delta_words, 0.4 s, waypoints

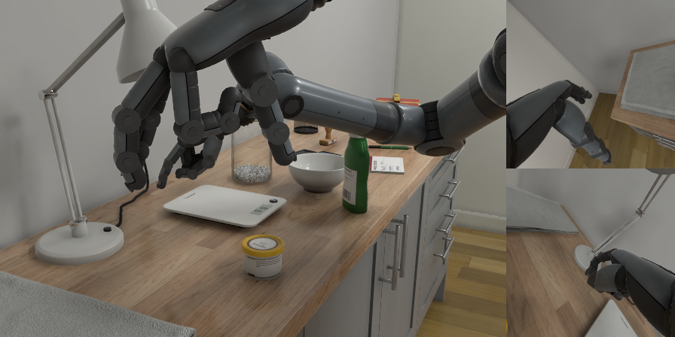R -98 317 938, -9 100 2, -100 -9 0, 0, tips 35 78 94, 29 110 121, 6 40 65, -13 38 60. L -32 119 414, 0 100 0, 94 0 35, 96, tips 17 13 122, 29 -106 123, 6 -107 125, -13 -40 67. Camera 439, 0 30 96, 100 1 0

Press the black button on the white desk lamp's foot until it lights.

R left 81 down 45 away 22 cw 12 tipleft 4t500500500i500501499m500500500r500500500 L right 0 tipaway 0t500500500r500500500
